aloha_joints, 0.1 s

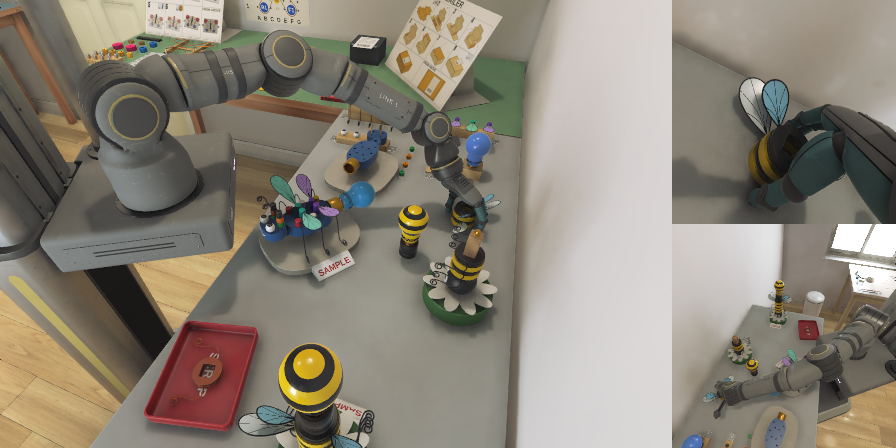R joints -29 85 -46 53 16 37 76, 659 -5 13, 7 4 -100, 51 -86 0, 65, tips 12 0 104, 21 77 106, 6 78 105. Torso joints 576. Base. Camera 286 -567 594, 11 71 -70, 99 -16 -2
[-0.502, 1.485, -0.806, 0.919, 0.275, 0.647, 1.324, 0.80, 0.012, 0.000, 0.104, 0.021, 0.077, 0.106, 0.006, 0.078, 0.105, 0.576, 0.000, 0.000, 0.000]

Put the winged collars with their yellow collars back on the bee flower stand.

[-0.502, 1.485, -0.806, 0.920, 0.275, 0.646, 1.323, 0.65, 0.012, 0.008, 0.104, 0.020, 0.070, 0.106, 0.006, 0.070, 0.105, 0.576, 0.000, 0.000, 0.000]
